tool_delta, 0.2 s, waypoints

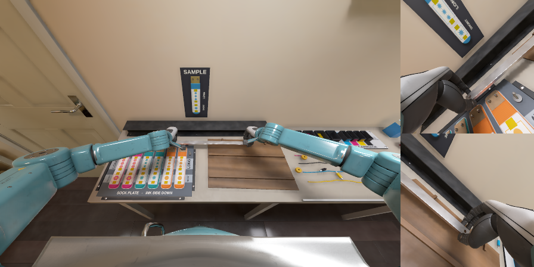R 249 569 415, 0 100 0, 2 0 100, 16, tips 16 31 124, 24 62 125, 7 62 125. L -132 570 420, 1 99 12, -3 12 -99, 6, tips 15 -32 125, 15 -62 126, 6 -45 63. Base. Head 0 50. Camera 628, 0 77 64, 100 0 0

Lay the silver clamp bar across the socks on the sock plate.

R551492500500500500485t501509497i499496499m500496499 L449508499500500500494t500489497i501511497m500500500 B500500500 E500500
